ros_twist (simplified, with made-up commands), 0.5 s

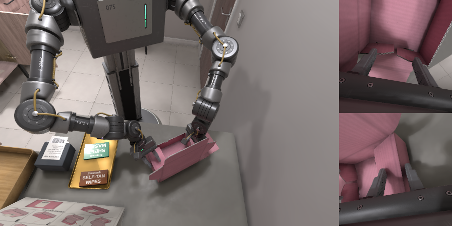R 580 -96 71, 56 28 -78, -1 -94 -35, 40. L 587 114 78, 0 0 -100, -100 2 0, 76. Base. Camera 833 -240 874, -47 35 -81, 49 87 9

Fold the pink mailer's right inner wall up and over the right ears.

right_twist: {linear: {x: 0.015, y: 0.004, z: -0.047}, angular: {x: -0.59, y: -0.11, z: -0.03}}
right_gripper: {position: 0.037}
left_twist: {linear: {x: 0.000, y: 0.000, z: 0.000}, angular: {x: 0.00, y: 0.00, z: 0.00}}
left_gripper: {position: 0.076}
cmd_vel: {linear: {x: 0.000, y: 0.000}, angular: {z: 0.000}}
